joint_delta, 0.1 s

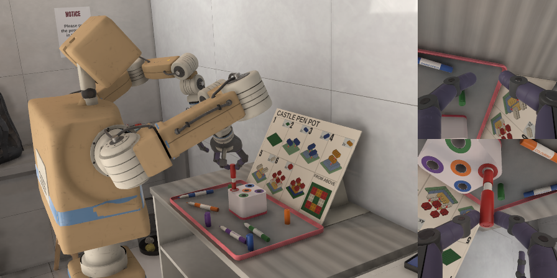R joints 113 10 -101 105 -54 -8 47, 436 27 958, 37 44 -82, -77 64 -1, 11, tips 0 -15 145, 0 13 146. L joints 115 33 -102 91 -84 9 -13, 480 271 956, 22 0 -98, 92 32 20, 25, tips 0 21 146, 0 -20 146. Torso joints 433. Base. Camera -198 -1173 1439, 41 87 -27, 89 -44 -7

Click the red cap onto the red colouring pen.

R487503496499509493493489t500508497i500488495 L500500500499500500500500t500500500i500500500 B500500500
